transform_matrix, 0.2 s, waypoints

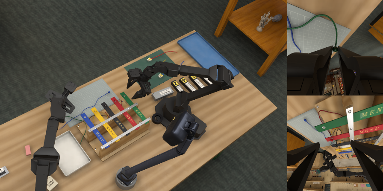R 254 -290 987, 28 49 -83, -88 48 -1, 66. L 502 -60 868, 35 -42 -84, 93 22 28, 11. Camera -257 546 2343, 27 -52 -81, -76 -63 15
right matrix: -0.390 -0.878 0.278 0.254 -0.727 0.479 0.492 -0.290 -0.564 -0.010 -0.825 0.987; gripper: 0.066
left matrix: -0.067 0.934 0.350 0.502 0.882 0.220 -0.417 -0.060 -0.467 0.281 -0.838 0.868; gripper: 0.011

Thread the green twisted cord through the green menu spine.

right matrix: -0.390 -0.878 0.277 0.254 -0.728 0.478 0.492 -0.290 -0.564 -0.010 -0.825 0.987
left matrix: 0.162 0.915 0.370 0.499 0.893 0.023 -0.449 -0.070 -0.420 0.403 -0.813 0.851; gripper: 0.008
